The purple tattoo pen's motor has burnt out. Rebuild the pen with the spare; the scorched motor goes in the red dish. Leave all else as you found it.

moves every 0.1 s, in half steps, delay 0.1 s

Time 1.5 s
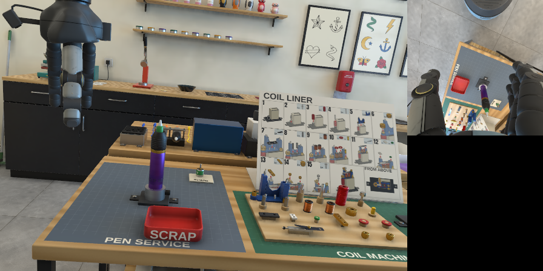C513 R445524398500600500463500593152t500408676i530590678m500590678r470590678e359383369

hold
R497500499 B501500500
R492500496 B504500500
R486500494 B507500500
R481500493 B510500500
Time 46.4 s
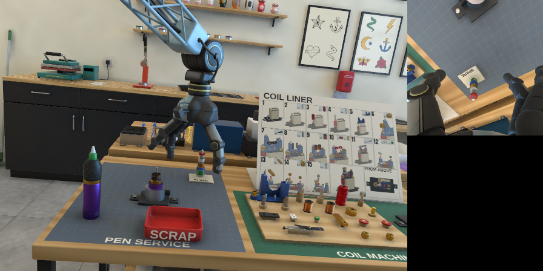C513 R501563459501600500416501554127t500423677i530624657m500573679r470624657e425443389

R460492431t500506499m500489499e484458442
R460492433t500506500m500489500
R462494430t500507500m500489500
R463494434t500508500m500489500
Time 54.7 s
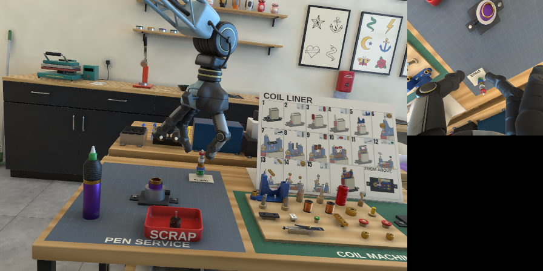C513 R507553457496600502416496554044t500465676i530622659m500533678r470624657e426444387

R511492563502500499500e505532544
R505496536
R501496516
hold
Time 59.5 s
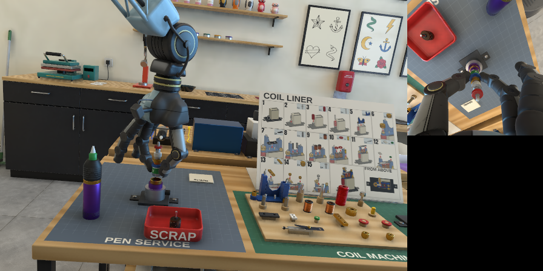C513 R483559428496600503416495554014t500479675i530595676m500517677r470595677e415425363

R500502500
R500504500
R500508500
R497508499
R497508499
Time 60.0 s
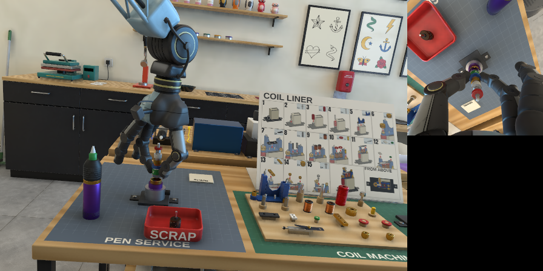C513 R483560428496600503416495554014t500479675i530595676m500517677r470595677e415426363

R500508500
R500510500e507510496
R500510500
R500510500
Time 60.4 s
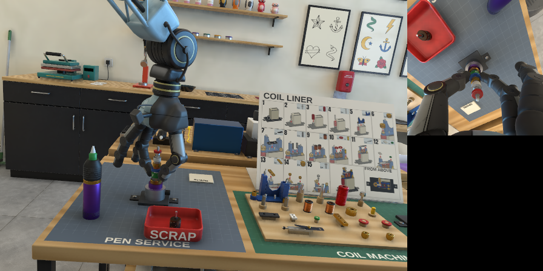C513 R483562428496600503416495554014t500480675i530595676m500517677r470595677e416427362

R500514500
R500516500
R500518500
R500520500
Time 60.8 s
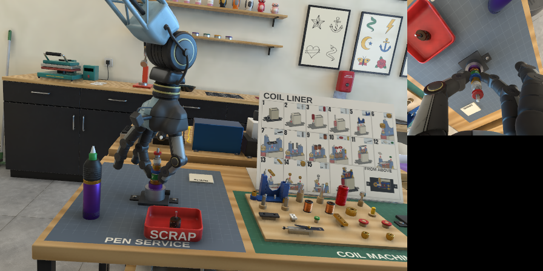C513 R483564428496600503416495554014t500480675i530595676m500518677r470595677e417428362

R500520500
R500520500
Rt500518492m500471486
R498516501t500506498m500489497
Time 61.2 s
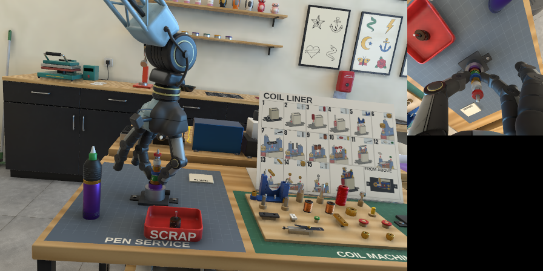C513 R483564428496600503416495554014t500480674i530595676m500518677r470595677e417428363

R498512501t500499500m500499500
R498508501m500500501
R498502501t500499500
R498498501t500499500m500500499
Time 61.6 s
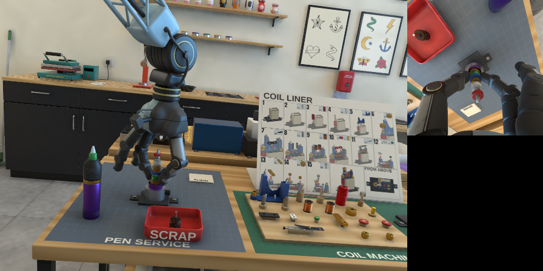C513 R483564428496600503416495554018t500478674i530595676m500520678r470595677e417428363

R500496500t500497500m500502499
Rt500494501i500510495m500507500r500510495
Rt500493501i500517491m500508501r500517491
Rt500496501i500517491m500505501r500522486
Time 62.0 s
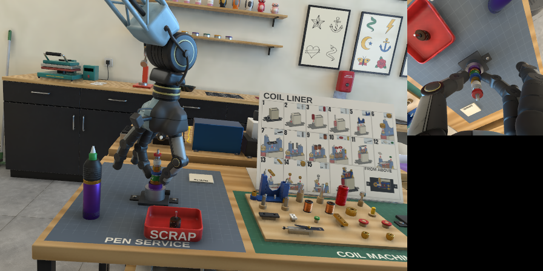C513 R483564428496600503416495554028t500473675i530603672m500525678r470604672e417428362

Ri500516490r500518487
R497500499t500498500i500514490m500502500
R493500492t500494500i500510492m500505500r500508494
R488498481t500491500i500506495m500509500r500505496
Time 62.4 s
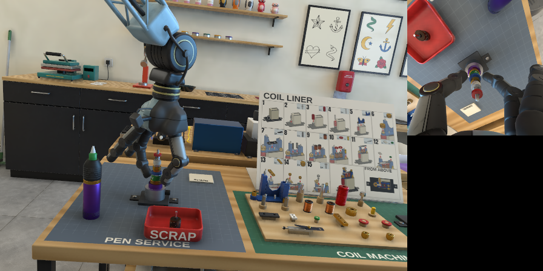C513 R483564428496600503416495554035t500470675i530621660m500529678r470621660e416427362

R477498467i500503497
R464500459
R446498456497502499500
R433496458496502495500i500504497
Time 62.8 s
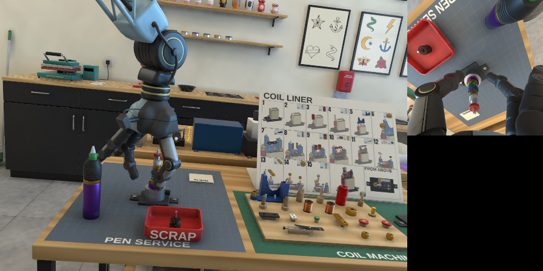C513 R477564420496600503416495554049t500463676i530622660m500536678r470625657e413424358

R428496464496500495500t500499500
R435496468497498497500i500503497
R455496476497500499500
R472498486
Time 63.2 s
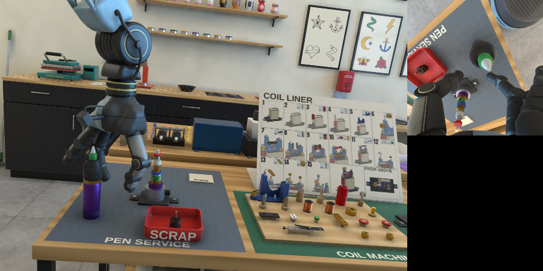C513 R463563413500600501416500554051t500462676i530625657m500536678r470625657e404413356

R487500493498500501500
hold
hold
hold
R495500491t500503500m500497500
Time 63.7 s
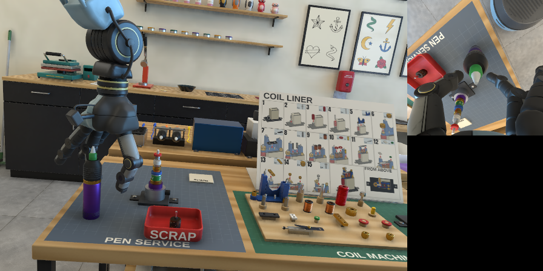C513 R460563412500600500416500555051t500462676i530625657m500536678r470625657e402410357

R488500481t500506499i500498502m500490498r500499501
R482500468t500501500i500500501m500499500r500500499
R478500463t500503500m500496499e483490472
R479500467t500500501m500503501e483492474
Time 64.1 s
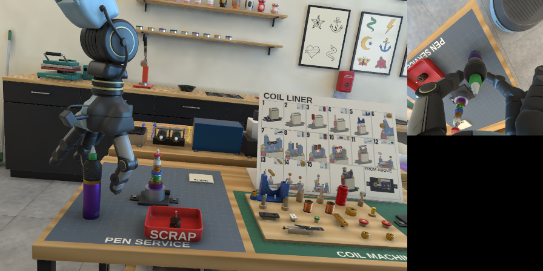C513 R458563408500600500416500555042t500465675i530624657m500530677r470624658e400409355

R484500476m500499501r500503497e486492483
R490500488500498500500t500503500i500501499m500496500e494494494
Rt500507500m500492500
Rt500510500m500490500
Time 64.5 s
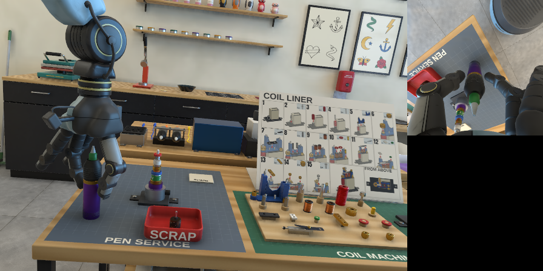C513 R454563402500600500416500554040t500466676i530623658m500529678r470620661e397407351

Rt500510500m500495500
Rt500501500m500499500
R500498500t500509497i500499500m500484494r500502498
R500496500t500519492i500496503m500467485r500499501
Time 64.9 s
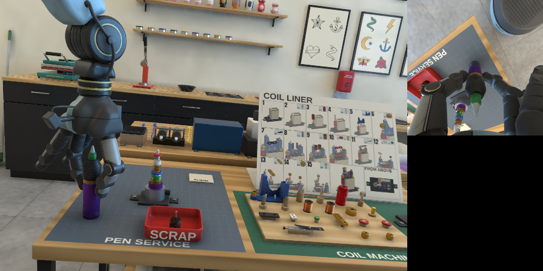C513 R454563402500600500416500554030t500472676i530623659m500526679r470620661e397407351

R500490500t500527488i500493506m500458478r500495504
R500482500i500494505r500494505
R500478500t500527488i500495504m500458479r500493505
R500484500i500495503r500493505
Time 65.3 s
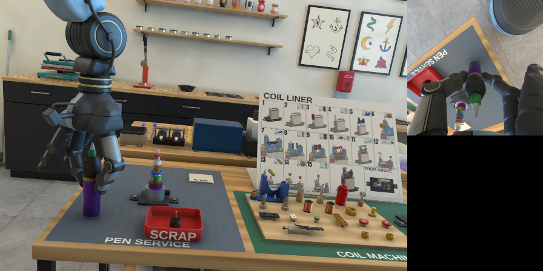C513 R454560402500600500416500554026t500474675i530614666m500523677r470615666e396405350

R500494500i500496503r500494504
Rt500526489i500497502r500494504
Ri500495503
R500496500i500498501r500496502
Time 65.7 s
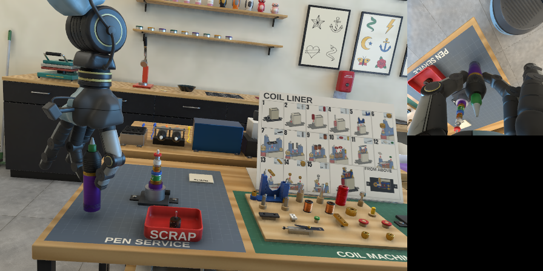C513 R454559402500600500416500554026t500474675i530610669m500523677r470608670e395405350

R500486500i500498501
R500472500501500502500i500497502r500498501
R502448499501500504500i500496502r500496502
R502424499501498504500
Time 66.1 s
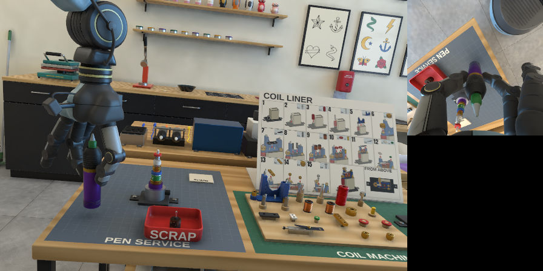C513 R454555402499600500416499554026t500474675i530605672m500523677r470604672e392403349

R500408500501486504500
R501402502501472502500i500497501r500497501
R513414508501460502500
R526432521501454502500i500496502r500497501
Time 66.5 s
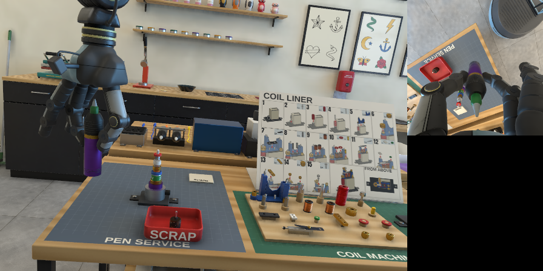C513 R455535403498600500409498541026t500474675i530600674m500523677r470599675e383396346

R544462541500448500500i500496502r500496502
R562484558500444500500
R571496568500444500500
R576500569500444500500
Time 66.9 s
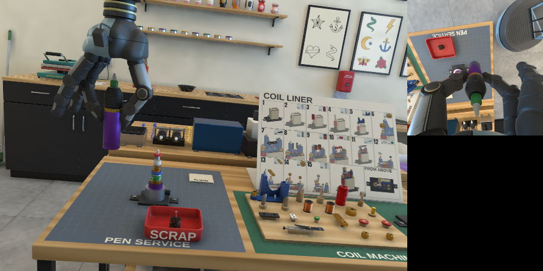C513 R466527412497600499400497502026t500474675i530597676m500523677r470595676e394405346

R571500566499446498500i500498500e572566522
R565502561501450497500e564562524
R547512544501464497500
R529522527499478498500
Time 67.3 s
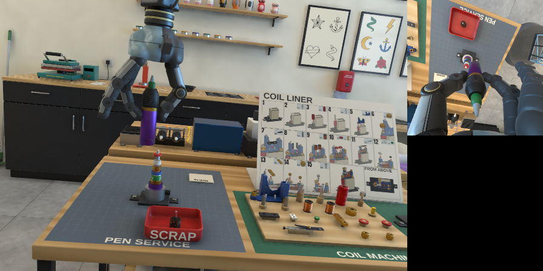C513 R481528426497600498407496464026t500474675i530594676m500523677r470595677e407418351

R512530513499490498500
R504536505
R499542498
R499546498
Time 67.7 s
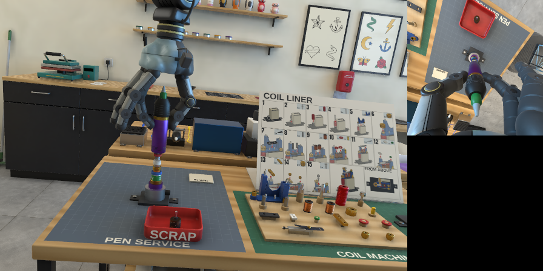C513 R483534428497600498410497457026t500474675i530594676m500523677r470594677e411421353

R500540500
R498528501
R498514501
hold
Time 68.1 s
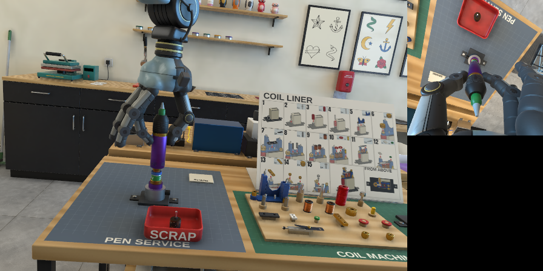C513 R483543428498600498410497457026t500474675i530594676m500523677r470594677e413425353

hold
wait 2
R499502498502498499500
R499504498
R499506498
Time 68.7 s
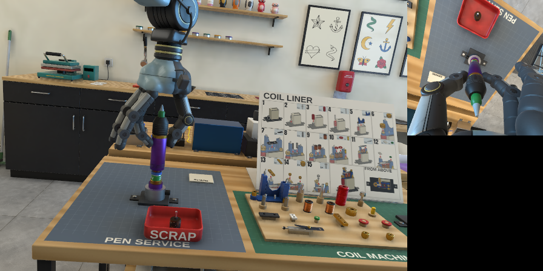C513 R483544428498600499410498457026t500474675i530594676m500523677r470594677e413425353

R500508500
R499508503
R498508501
R500508500
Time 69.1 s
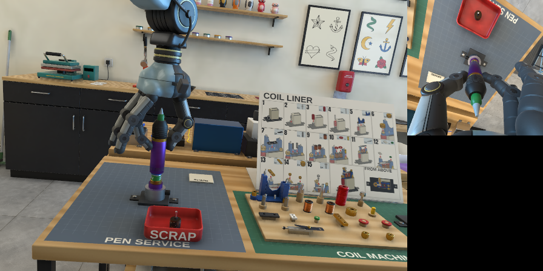C513 R483546428498600499410498457026t500474675i530594676m500523677r470594677e414426353

R500510500
R500510500
R500508500
R500508500
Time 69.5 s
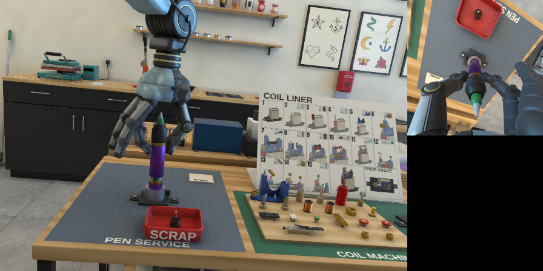C513 R483548428498600499410498457026t500474675i530594676m500523677r470594677e414427353

R500508500
R500506500
R500506500
R500506500
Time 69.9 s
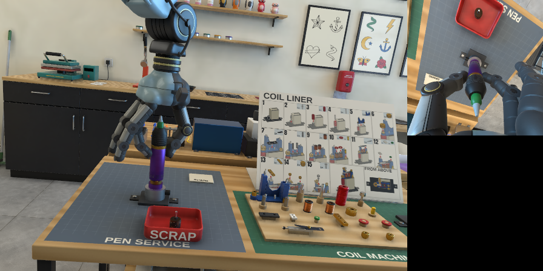C513 R483550428498600499410498457026t500474675i530594676m500523677r470594677e415428353

R500506500
R500504500
R500504500
hold
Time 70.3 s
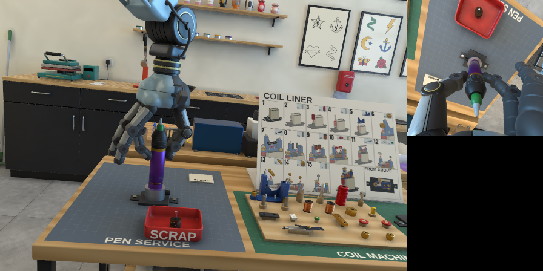C513 R483551428498600499410497457026t500474675i530594676m500524678r470594677e416429353

hold
R499502498501516497500e497496497
R497500499503536495500
R497500499501558497500
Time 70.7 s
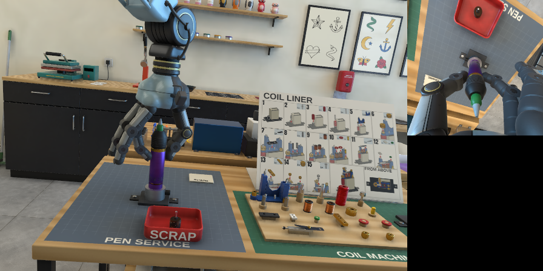C513 R483551428499600500407499464026t500474675i530594676m500523677r470594677e415427353

R500502500500578500500
R500502500500588500500
R498502501500592500500e487474531
R498502501500592500500
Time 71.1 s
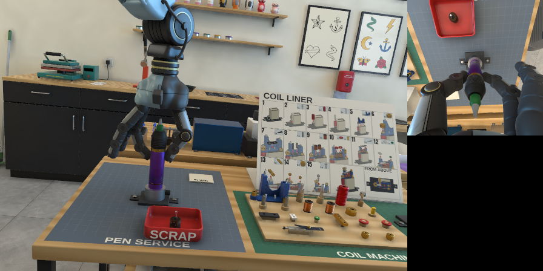C513 R483551428500600500401500514026t500474675i530594676m500523677r470594677e413423359

R500502500500592500500
R498502501500592500500
R498502501500592500500
R498502501498592501500
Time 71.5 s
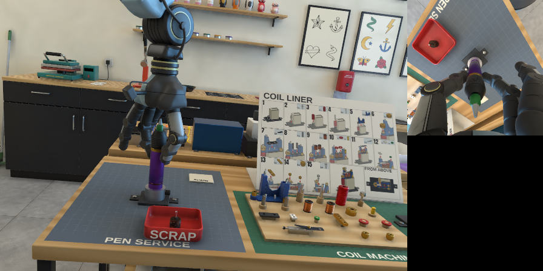C513 R483551428500600501434499575026t500474675i530594676m500523677r470594677e410417366

R498502501498594501500e489484539
R500502500498594501500
R498502501500596500500
R498502501500596500500
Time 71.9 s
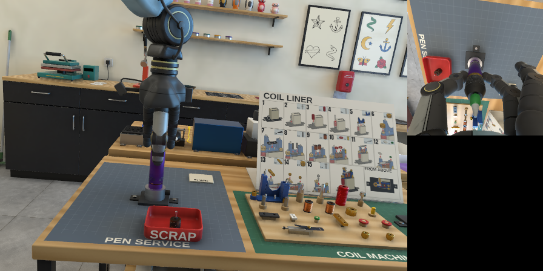C513 R483551428500600500508500600026t500474675i530594676m500523677r470594677e406412377

R498502501500596500500
R498502501499596503500
R498502501499596503500
R498502501500596500500
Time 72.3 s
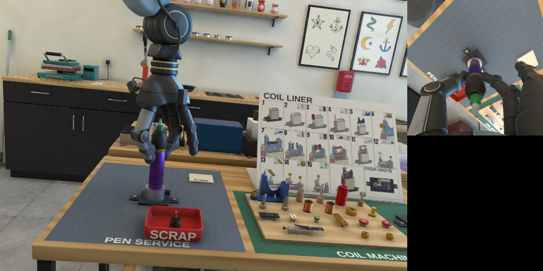C513 R483551428500600500566500575026t500474675i530594676m500523677r470594677e404410384

R498502501500596500500
R500502500499596503500
R500504500499596503500
R498504501498596501500
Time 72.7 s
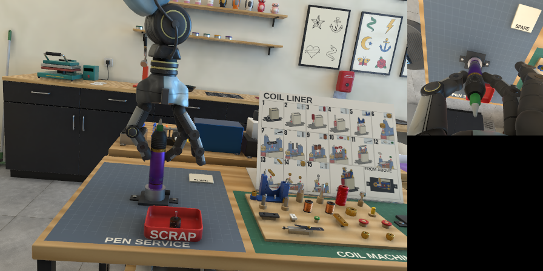C513 R483551428500600500600500502026t500474675i530594676m500523677r470594677e400408396

R498502501500596500500e489500537
R500504500500596500500
R500504500501596502500
R501504502501596502500
